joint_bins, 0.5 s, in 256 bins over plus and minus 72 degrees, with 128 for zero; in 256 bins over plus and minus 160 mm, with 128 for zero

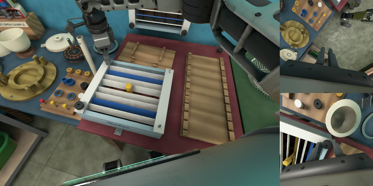R joints 95 -2 -108 56 -76 78 -42, 524 26 87, 0 0 -100, 99 12 0, 38. L joints 113 77 -84 114 -73 113 -49, 340 349 277, 0 0 -100, -100 0 0, 13. Torso joints 359. Base. Head -13 57. Camera 108 -16 438, 52 -12 -84, -23 -97 0

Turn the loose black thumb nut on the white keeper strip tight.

128 128 128 127 129 128 142 0 128 128 128 128 128 128 128 29 128 128 128 128 128 128
